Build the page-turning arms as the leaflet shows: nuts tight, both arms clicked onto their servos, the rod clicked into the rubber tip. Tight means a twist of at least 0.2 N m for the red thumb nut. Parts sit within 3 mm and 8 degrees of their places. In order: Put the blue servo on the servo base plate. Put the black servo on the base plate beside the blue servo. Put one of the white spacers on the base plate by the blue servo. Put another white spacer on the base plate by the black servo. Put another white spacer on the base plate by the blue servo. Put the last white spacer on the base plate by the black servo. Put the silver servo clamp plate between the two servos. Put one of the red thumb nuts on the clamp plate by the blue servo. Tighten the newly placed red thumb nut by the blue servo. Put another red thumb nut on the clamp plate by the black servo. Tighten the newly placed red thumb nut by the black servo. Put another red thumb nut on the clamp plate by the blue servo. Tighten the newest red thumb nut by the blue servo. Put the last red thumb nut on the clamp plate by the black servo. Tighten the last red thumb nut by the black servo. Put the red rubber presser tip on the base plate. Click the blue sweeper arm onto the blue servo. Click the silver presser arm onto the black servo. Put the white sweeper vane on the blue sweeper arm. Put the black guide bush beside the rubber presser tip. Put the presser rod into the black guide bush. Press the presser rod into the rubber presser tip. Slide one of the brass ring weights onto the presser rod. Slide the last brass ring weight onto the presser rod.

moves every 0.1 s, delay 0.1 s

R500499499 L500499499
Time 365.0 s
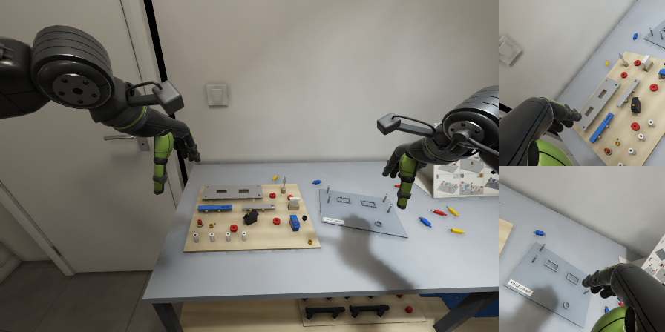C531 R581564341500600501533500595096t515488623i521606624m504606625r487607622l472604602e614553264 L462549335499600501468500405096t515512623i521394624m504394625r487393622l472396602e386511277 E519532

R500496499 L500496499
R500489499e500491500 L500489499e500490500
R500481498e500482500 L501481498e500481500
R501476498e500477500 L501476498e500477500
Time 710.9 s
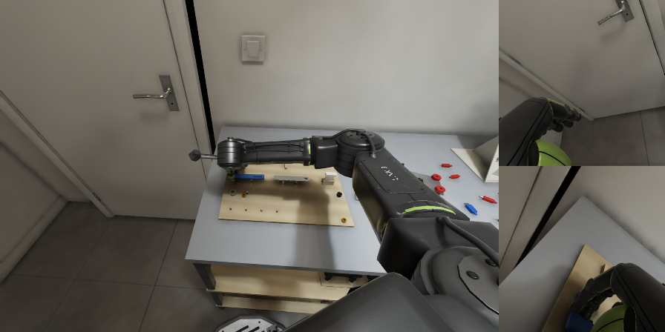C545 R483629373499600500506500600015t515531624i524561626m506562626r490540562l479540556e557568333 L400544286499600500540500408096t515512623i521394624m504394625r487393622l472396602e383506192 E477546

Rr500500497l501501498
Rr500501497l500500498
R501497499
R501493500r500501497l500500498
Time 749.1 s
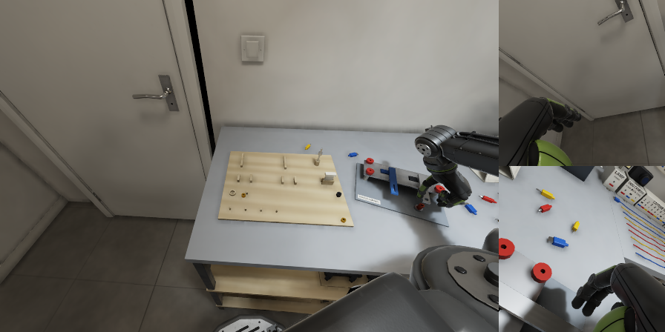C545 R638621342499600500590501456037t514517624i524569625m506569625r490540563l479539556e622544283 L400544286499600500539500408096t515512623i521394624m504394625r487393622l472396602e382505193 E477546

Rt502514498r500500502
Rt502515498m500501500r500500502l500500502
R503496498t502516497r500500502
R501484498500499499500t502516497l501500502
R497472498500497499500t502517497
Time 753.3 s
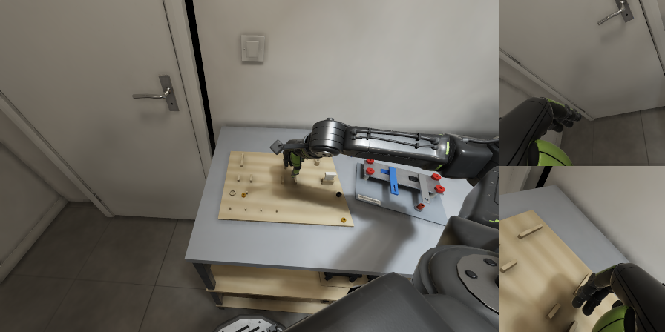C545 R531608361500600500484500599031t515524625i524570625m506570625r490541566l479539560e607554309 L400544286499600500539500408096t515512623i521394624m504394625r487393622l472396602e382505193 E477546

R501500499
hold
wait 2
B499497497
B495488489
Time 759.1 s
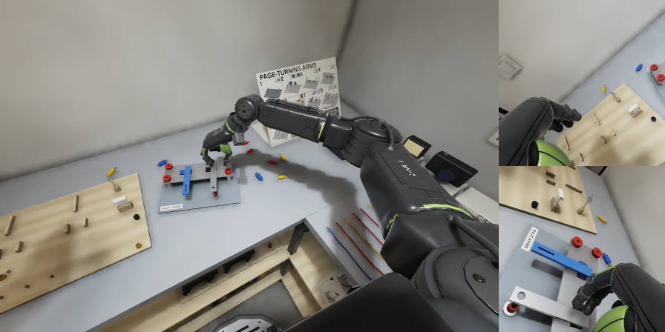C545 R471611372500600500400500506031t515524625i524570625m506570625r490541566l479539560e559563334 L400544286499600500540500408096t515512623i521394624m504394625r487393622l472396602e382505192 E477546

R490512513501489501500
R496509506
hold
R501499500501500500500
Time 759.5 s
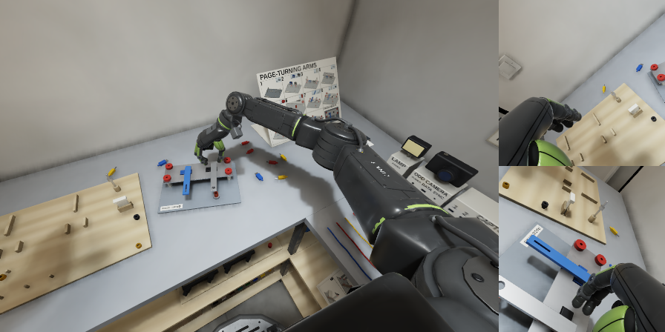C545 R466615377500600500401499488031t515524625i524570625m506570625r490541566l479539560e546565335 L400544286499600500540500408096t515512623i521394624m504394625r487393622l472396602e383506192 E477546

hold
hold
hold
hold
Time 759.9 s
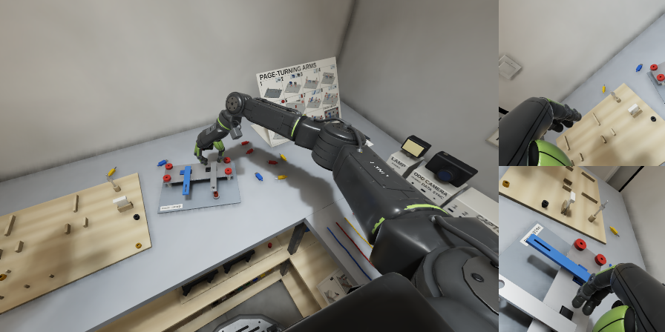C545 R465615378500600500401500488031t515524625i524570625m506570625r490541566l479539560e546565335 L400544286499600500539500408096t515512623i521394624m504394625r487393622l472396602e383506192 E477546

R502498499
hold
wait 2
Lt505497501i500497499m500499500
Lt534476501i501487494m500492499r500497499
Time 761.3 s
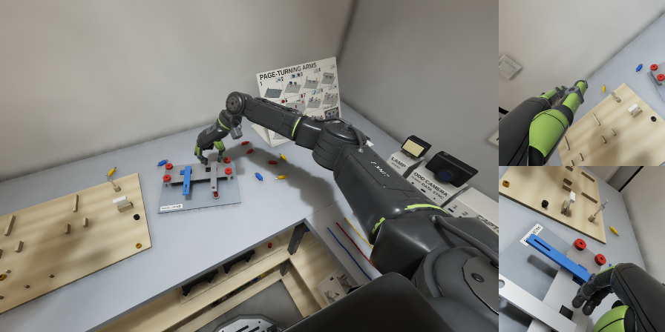C545 R466615378500600500401500488031t515524625i524570625m506570625r490541566l479539560e546565335 L400544286499600500540500408029t559399576i527359600m504350605r483361604l462382591e383506192 E477546

Lt484533511i493580521m501599485r506590497l509560508
Lt472543502i498570507m502580458r507588459l515576481
Lt470538493i501544496m502538457r504550449l513555457
Lt479526493i500513498m501508479l509521462
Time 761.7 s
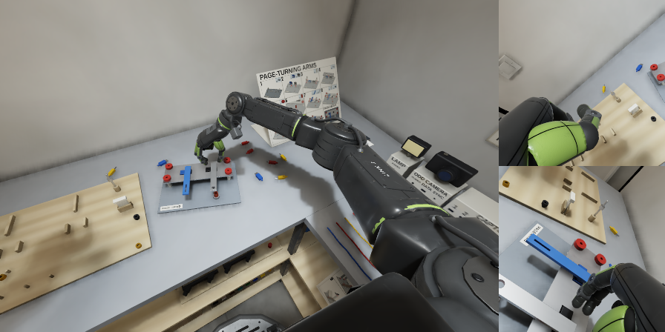C545 R466615378500600500401500488031t515524625i524570625m506570625r490541566l479539560e546565335 L400544286499600500540500408000t543429588i517436628m505449599r488448602l469441599e383506192 E477546

Li499500500m501502493
Lt497503499i499499501m500500495r500500495l501500495
Lt498501499i500503499m500500496
L499499499501499500500
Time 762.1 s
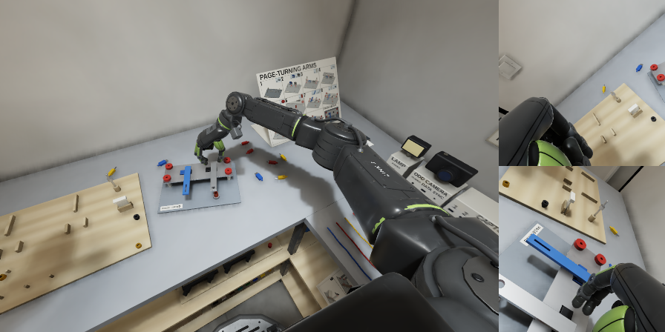C545 R466615378500600500401500488031t515524625i524570625m506570625r490541566l479539560e546565335 L400544286499600500539500408000t522455581i517448626m506457577r490460569l477462561e383506192 E477546

L494499499502498499500
L489499499503496498500
L485499499504495497500e497509493
L480500498505493496500e497512490
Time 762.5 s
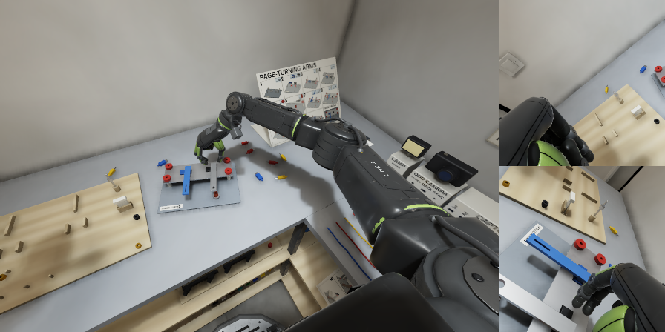C545 R466615378500600500401500488031t515524625i524570625m506570625r490541566l479539560e546565335 L397544286501600503543502410000t521456581i517454624m506457574r490460567l478461560e381508191 E477546

L477502498506492495500e495517489
L474504499507491494500e493521490
L472507499507491494500e492525490
L470511500507490493500e491529493
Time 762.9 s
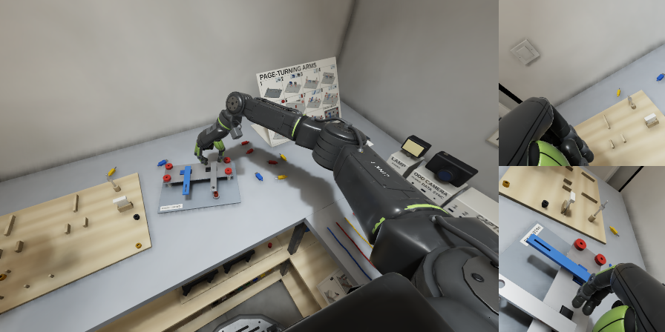C545 R466615378500600500401500488031t515524625i524570625m506570625r490541566l479539560e546565335 L387545286508599512553506415000t521456581i517454624m506457574r490460567l478461560e379516186 E477546

L471515502508490492500e491533494
L473519504508491492500e492533496
L476523507507492491500e491537501
L480527512507493491500e491538506
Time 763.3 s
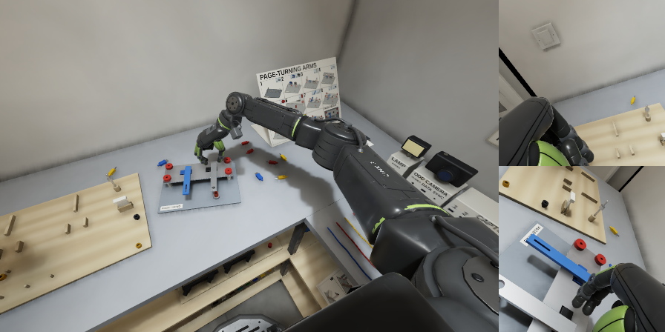C545 R466615378500600500401500488031t515524625i524570625m506570625r490541566l479539560e546565335 L374552288518595525565508425000t521456581i517454624m506457574r490460567l478461560e375530183 E477546

L485531517506494491500e491539511
Re499501500 L493533523505496492500e492540517
L501536528505497492500e493540523
L510533536505500493500e493536530
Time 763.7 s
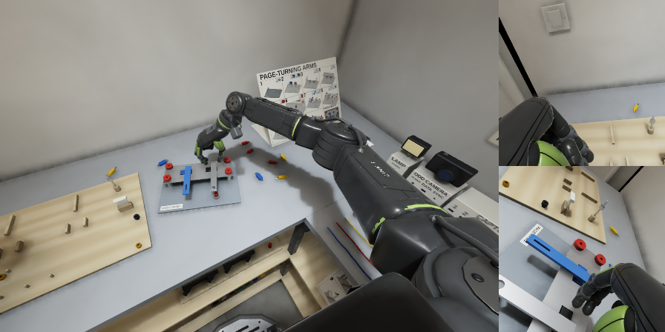C545 R466615378500600500401500488031t515524625i524570625m506570625r490541566l479539560e546565335 L367566296528589535572504431000t521456581i517454624m506457574r490460567l478461560e372547188 E477546

Re499496501 L517534540503502494500e495533535
L526528544503504497500e497530542
L534526546502505499500e499524544
L540522546502506500500e501518547
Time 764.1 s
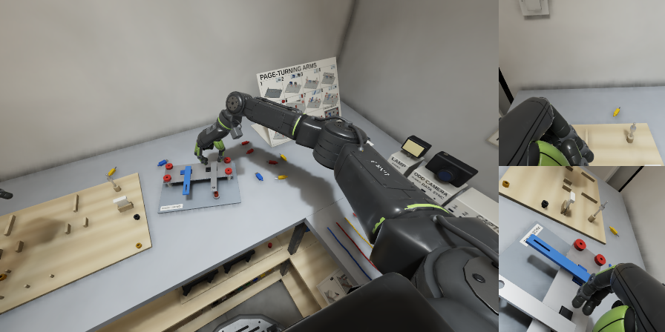C545 R466615378500600501401500488031t515524625i524570625m506570625r490541566l479539560e547564335 L374580314537584539571502429000t521456581i517454624m506457574r490460567l478461560e369562203 E477546

R502499499 L545517546503508502500e503511547
L548513544503509505500e505505548
L551509541503510507500e507500549
L551507537502510508500e509496548
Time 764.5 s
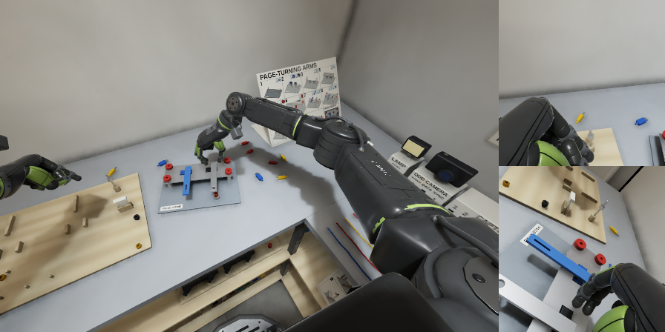C545 R466615377500600500401500488031t515524625i524570625m506570625r490541566l479539560e547564335 L395589336539585537560507420000t521456581i517454624m506457574r490460567l478461560e371567229 E477546

L550504532503510509500e510492543
L547502528503510510500e512487542
L544501524503510511500e513485539
L539500520503509511500e514486535
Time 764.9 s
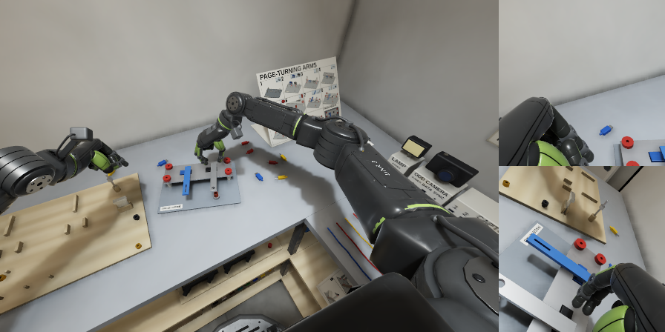C545 R466615377500600500401500488031t515524625i524570625m506570625r490541566l479539560e547564335 L414591349533588534547516413000t521456581i517454624m506457574r490460567l478461560e374564243 E477546

L534499516504508511500e513486529
L530499513504507510500e512487524
L525499511503506509500e512485522
L520499509502506508500e510487517
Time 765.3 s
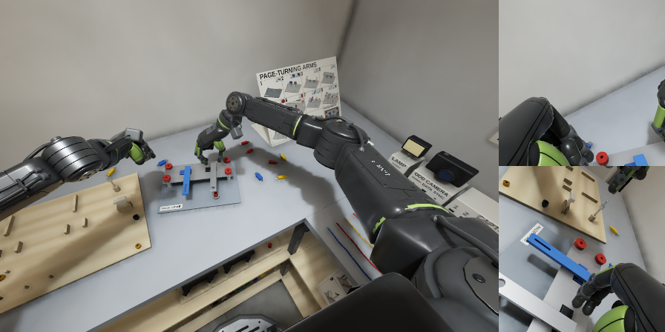C545 R466615377500600500401500488031t515524625i524570625m506570625r490541566l479539560e547564335 L430592358521591535530528409000t521456581i517454624m506457574r490460567l478461560e381555258 E477546

L515499506502505507500e509489514
L511498504502503505500e507494510
L508499501501502503500e505495507
L503499500501501502500e502496503
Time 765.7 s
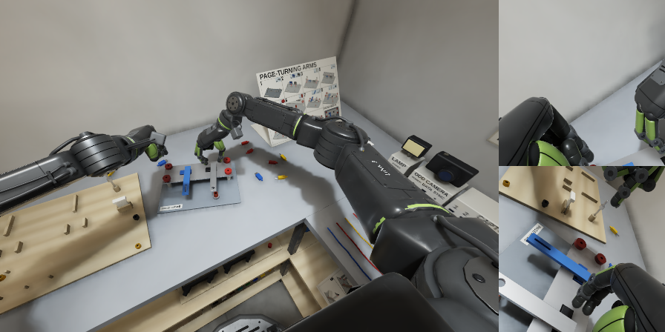C545 R466615377500600500401500488031t515524625i524570625m506570625r490541566l479539560e547564334 L435592361515592536522532408000t521456581i517454624m506457574r490460567l478461560e383552262 E477546

L501499499e500500500
hold
hold
hold
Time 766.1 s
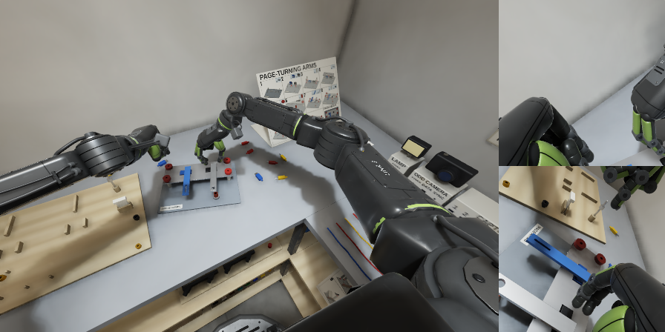C545 R466615377500600500401500488031t515524625i524570625m506570625r490541566l479539560e547564335 L436592361514592537521534408000t521456581i517454624m506457574r490460567l478461560e384552262 E477546

hold
hold
L501498498
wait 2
L500498499
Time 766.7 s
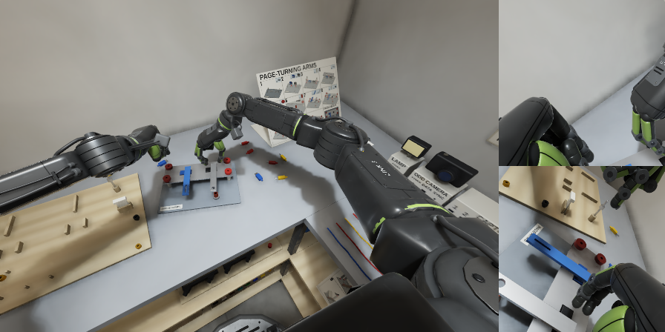C545 R466615377500600500401500488031t515524625i524570625m506570625r490541566l479539560e547564335 L436592361514592537521534408000t521456581i517454624m506457574r490460567l478461560e384552262 E477546

hold
L501500500
L508511504
L516523509
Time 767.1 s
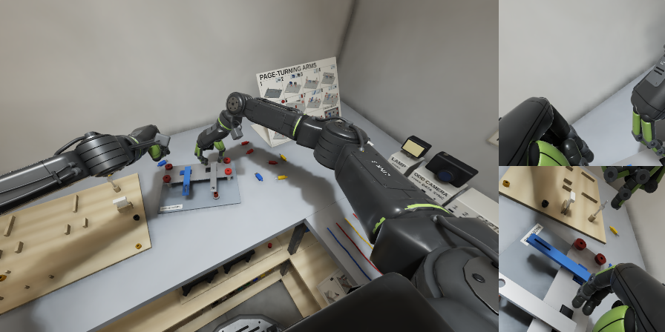C545 R466615377500600500401500488031t515524625i524570625m506570625r490541566l479539560e547564335 L436592362514592537521534408000t521456581i517454624m506457574r490460567l478461560e384552262 E477546

L519529512
L519530513500499500500
L518528511e518518514
L515525507e516514512
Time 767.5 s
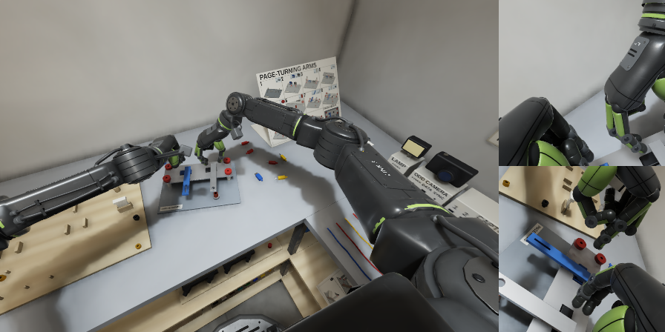C545 R466615377500600500401500488031t515524625i524570625m506570625r490541566l479539560e546564334 L444606367514592536522533408000t521456581i517454624m506457574r490460567l478461560e390560269 E477546

L511522503
L508519501
L504511500
L501503499
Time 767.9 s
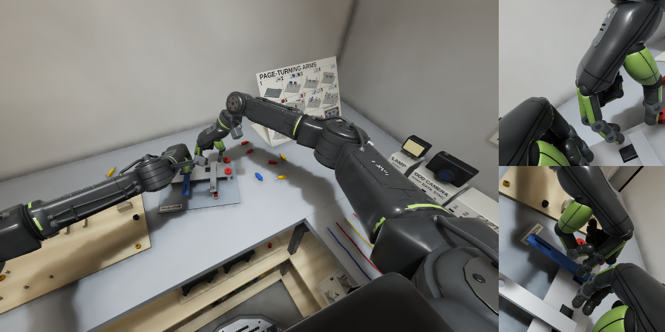C545 R466615377499600500401500488031t515524625i524570625m506570625r490541566l479539560e547564334 L449615369514592536522533408000t521456581i517454624m506457574r490460567l478461560e396566272 E477546

hold
hold
R500504498 L500507500500499501500
R500510498 L500515502500499502500
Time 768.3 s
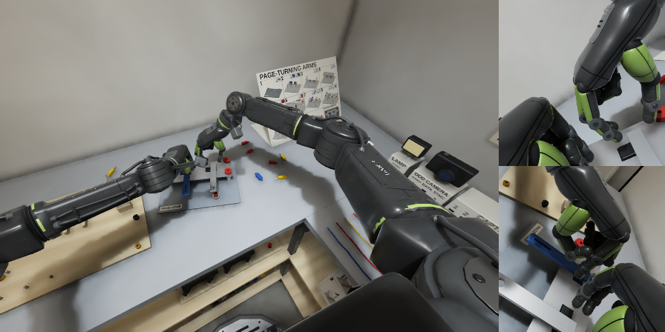C545 R466615377499600500401500488031t515524625i524570625m506570625r490541566l479539560e547564334 L449615369514592537522533408000t521456581i517454624m506457574r490460567l478461560e396567272 E477546

R500511498 L501517502500499502500
R500508498 L500514501
R500507498 L500511500500499501500
R500506498 L500508499
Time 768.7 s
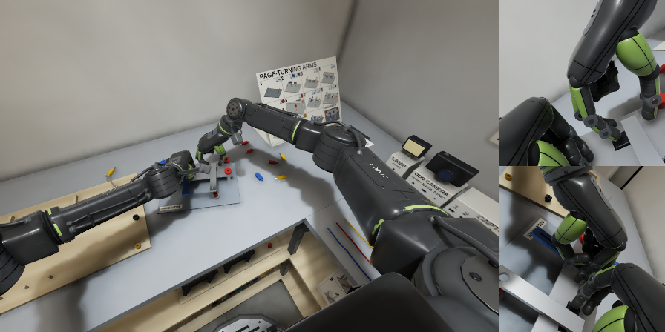C545 R466620377500600500401500488031t515524625i524570625m506570625r490541566l479539560e546566334 L449623370511592537522534408000t521456581i517454624m506457574r490460567l478461560e399571273 E477546

L500504499
R500500499
hold
Li500498501
hold
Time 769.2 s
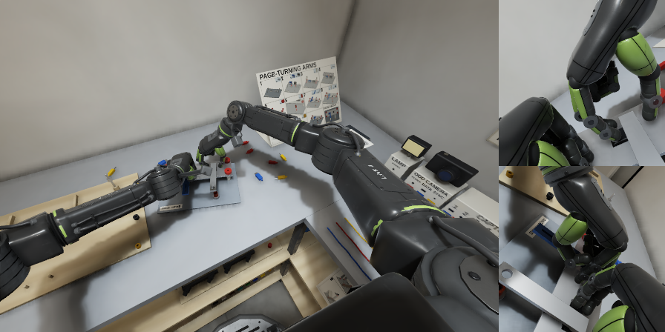C545 R466621377500600500401500488031t515524625i524570625m506570625r490541566l479539560e546568334 L449624371510592537523534409000t521456581i518454624m506457574r490460567l478461560e400572273 E477546

Rt500506500i500496500m500495500 Li499497501
Li499497501
Rt500506500i500496500m500495500 Li499497501
Rt500505500i500496500m500495500
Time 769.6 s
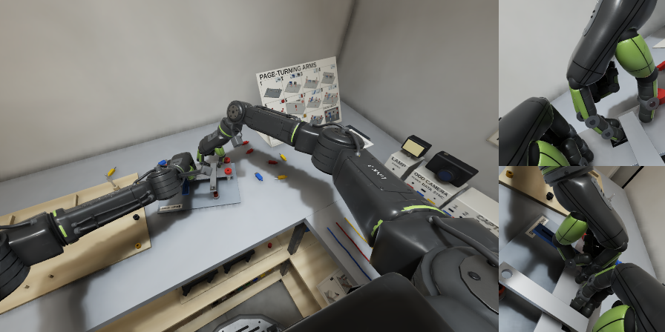C545 R466621377500600500401500488022t515529625i524566625m506566625r490541566l479539560e546568334 L449624371510592537523534409000t521456581i517453624m506457574r490460567l478461560e400572273 E477546

Rt500504500i500496500m500495500 Li499497501
Rt500502500i500496500m501500500
Rt500502499i499500500m500499499
R500499499t501514495i499495498m500493497r500500498l500500499 Li499497501
Rt502526490i498489496m499487495r500500497l500500497
Rt503532486i498485495m499484493l501500497
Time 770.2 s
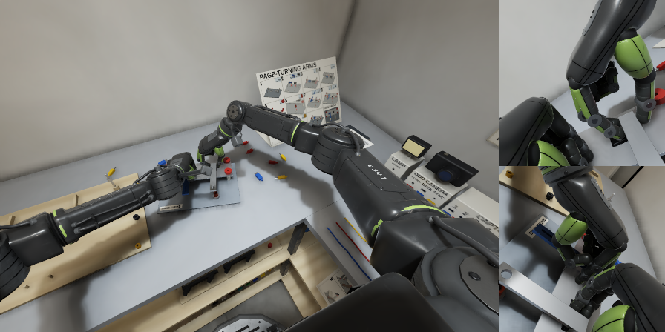C545 R466621377500600500401500488016t515532624i523564625m506563625r490541566l479539560e546567334 L449624371510592537523534409000t521456581i517453624m506457574r490460567l478461560e400572273 E477546

Rr500500497 Li499497501
Ri498486495r500500497l501501497
hold
Rr500500497l500500498 Li499497501
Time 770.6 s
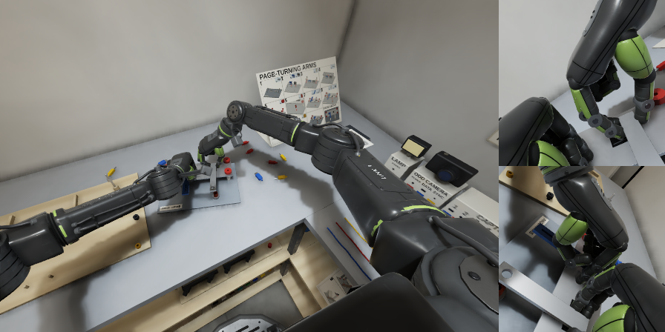C545 R466621377500600500401500488014t515533624i523562625m506562625r490541562l479539555e545568334 L449624371510592537523534409000t521456581i517452625m506457574r490460567l478461560e400572273 E477546

Rr500500497l500500498
hold
Rr500501497l500501498
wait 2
R500497499r499501499l500501499 L499504499
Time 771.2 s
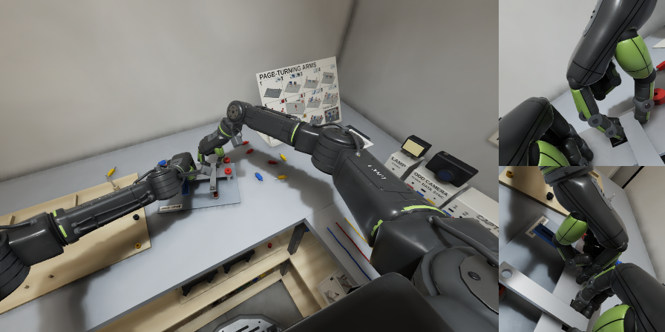C545 R466621377499600500401500488014t515533624i523562625m506562625r490541557l479540552e545568334 L449624371510592537523534409000t521456581i517452625m506457574r490460567l478461560e400572273 E477546

R500495499 L499506499e502500501
R499494499 L499508498
R499493499r500501499 L499510498
R499491499
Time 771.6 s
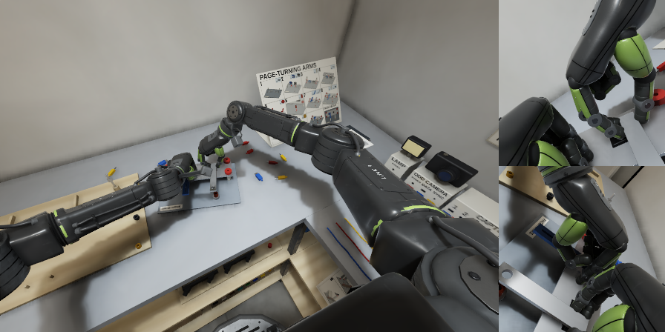C545 R466621377500600500401500488014t515533624i523562625m506562625r490542557l478541551e546568334 L449624371511592538522535409000t521456581i517452624m506457574r490460567l478461560e400572274 E477546

R499490500 L499510498
hold
hold
R499491499
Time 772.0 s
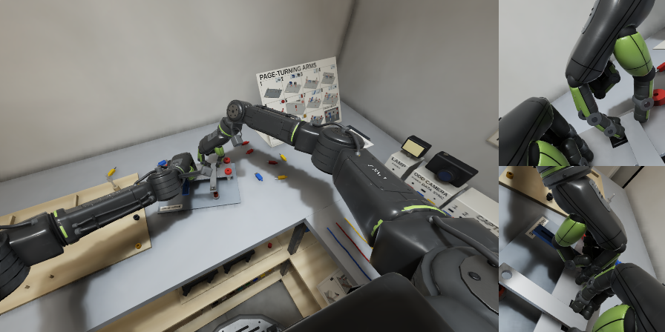C545 R466621377500600500401500488014t515533624i523563625m506563626r490543556l478541551e545567334 L449624371511592538523535409000t521456581i517453624m506457574r490460567l478461560e400572273 E477546

hold
hold
R502505499t503515492i499491497m500492496l500501500
R501509500t503514493m500493497
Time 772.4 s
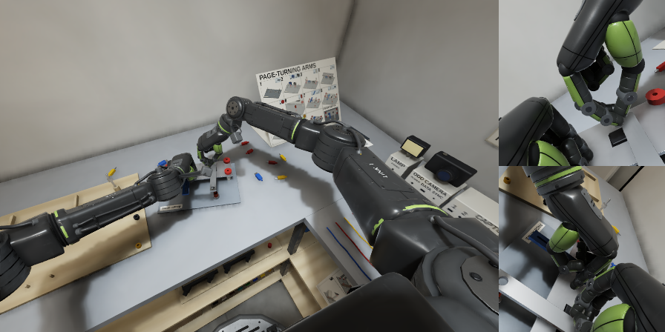C545 R465618378499600501401499488000t516550618i522556623m505553621r490543556l478541551e546566335 L449624372511592538523535409000t521456581i517451625m506457574r490460567l478461560e400573274 E477546

R501508500t499490506i501502502m501502504r500498510l501498509
R502507499t499479505i501510502m501514504r500498507l501498506
R502508499t499476504i501514502m501517503
Rt499478502i501517502r500500502l500500502
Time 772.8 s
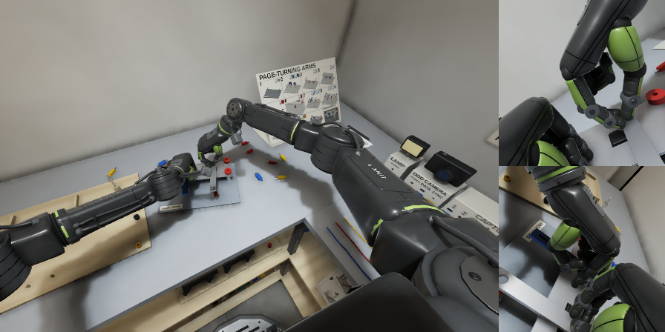C545 R465619378498600501401499488001t515542622i523559624m506558624r490541563l479540557e545567335 L449624372510592538523535409000t521456581i517452625m506457574r490460567l478461560e400573274 E477546

Rt500478503i500508501m500509501r500500502
Rt500478503i500502500m500502500r500500502
Rt500478504i500499500r500500502 Li500498501
Rt500490502l500499501
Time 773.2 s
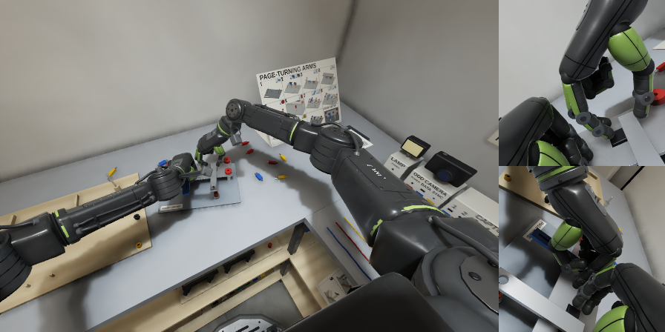C545 R465621378500600500401500488033t515522624i524571625m507570625r490541565l479540559e545567335 L449624372511592538522535409000t521456581i517452625m506457574r490460567l478461560e400573274 E477546

Rt500504500i500499500
Rt500508500 Li499498501
Rt500507500
hold
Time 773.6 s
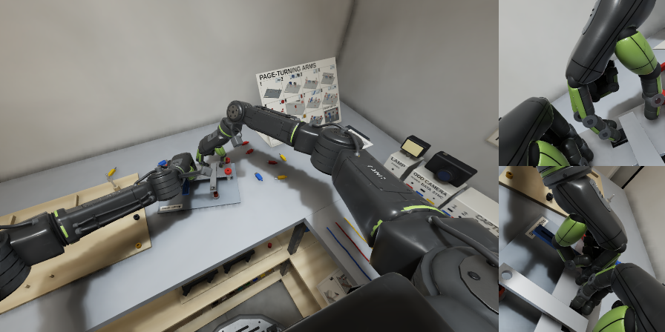C545 R466621378499600500401500488032t515523625i524569625m507570625r490541566l478539560e545568334 L449624372511592538523535409000t521456581i517452624m506457574r490460567l478461560e400572274 E477546

hold
Li499497501
R499499500
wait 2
R500500500
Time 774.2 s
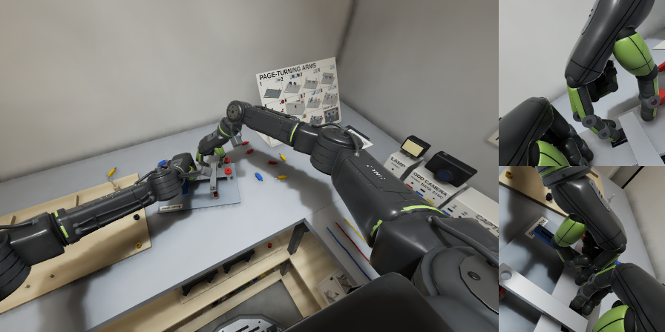C545 R465621378500600500401500488030t515524625i524569625m507570625r490541566l478539560e545568334 L449624372511592538523535409000t521456581i517452625m506457574r490460567l478461560e400572274 E477546

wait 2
R501500492
R501500485
R502500482
R502500483
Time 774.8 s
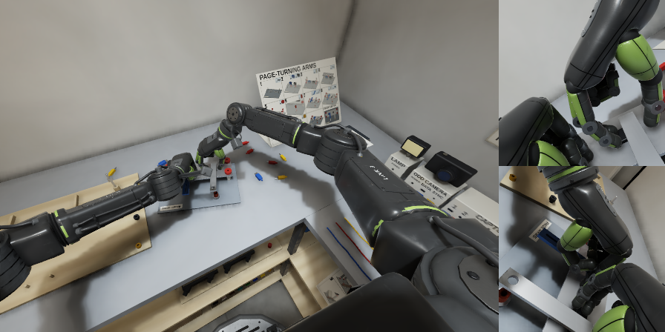C545 R466621375500600501401500488030t515524625i524569625m507570625r490541566l478539560e548568334 L449624372511592538523535409000t521456581i517452625m506457574r490460567l478461560e400572274 E477546

R501500490
hold
hold
R499499499
hold
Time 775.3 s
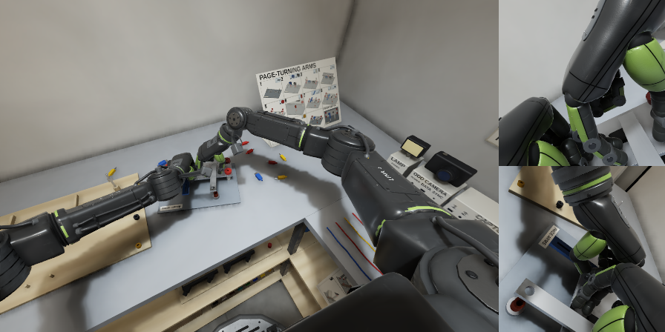C545 R466622370500600501401500488030t515524625i524569625m507570625r490541566l478539560e551569334 L449624372511592538523535409000t521456581i517452625m506457574r490460567l478461560e400572274 E477546

R500500500500501500500
R501503501500501501500
R501504500
R501503500
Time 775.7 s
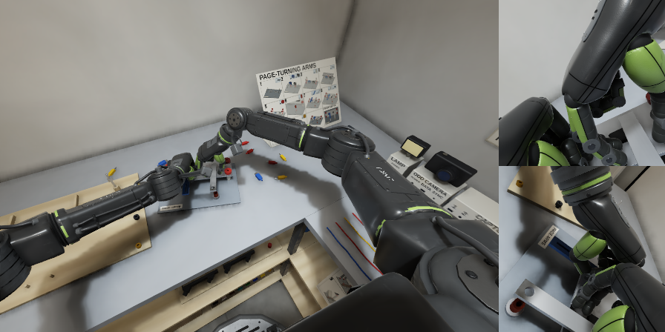C545 R466622370499600501401499489030t515524625i524569625m507570625r490541566l478539560e552569334 L449624372511592538523535409000t521456581i517452625m506457574r490460567l478461560e400572274 E477546

hold
hold
Rt500506500i500495500m500495500
hold
Rt500506500i500495500m500495500
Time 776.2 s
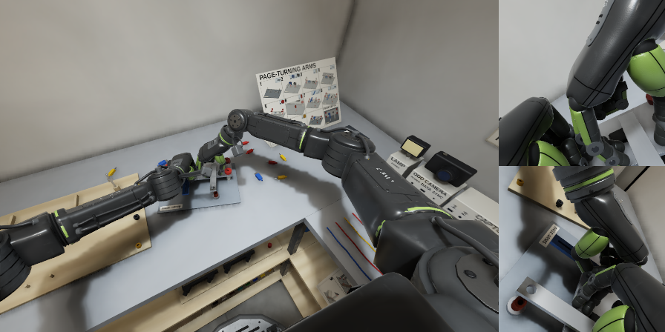C545 R466623370499600500401499489028t515525625i524569625m507569625r490541566l478539560e552570334 L449624372511592538523535409000t521456581i517452625m506457574r490460567l478461560e400572274 E477546

Rt500506499i500495500m500495500
Rt500506499i500495500m500495500
Rt499506500i500495500m500495500
Rt500501500i500499500m500499500
